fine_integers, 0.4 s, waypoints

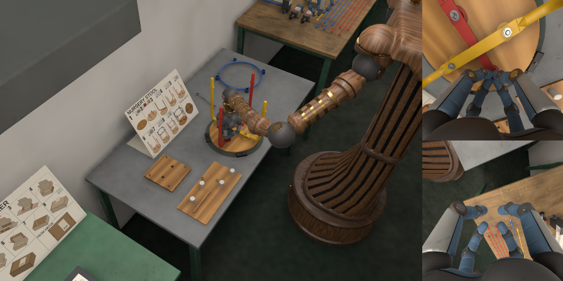R 539 -486 388, 0 0 -100, 43 -90 0, 40, tips 0 -30 179, 30 0 179, 0 30 179, -29 0 178. L 614 416 64, 0 -1 -100, -97 -25 0, 6, tips 0 13 179, 13 0 179, 0 -13 179, -13 0 180. Base. Camera -42 1617 1579, 35 -55 -75, -84 -54 1
53945,-48611,38837,-30619,-6927,22,3990,0,-2980,17858,2997,-19,17870,-9,2970,17851,-2926,-12,17846,61369,41581,6439,24789,-19220,35,591,0,1280,17917,1314,12,17923,22,-1271,17948,-1321,17,17956,0,0,0

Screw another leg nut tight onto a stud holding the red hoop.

53942,-48667,38816,-30618,-6941,74,3940,0,-2984,17856,3010,-19,17867,-37,2882,17831,-2938,-6,17843,61344,41549,6042,29682,-10278,26,343,0,1234,17960,1260,-3,17949,63,-1237,17889,-1247,27,17927,-1,17,3
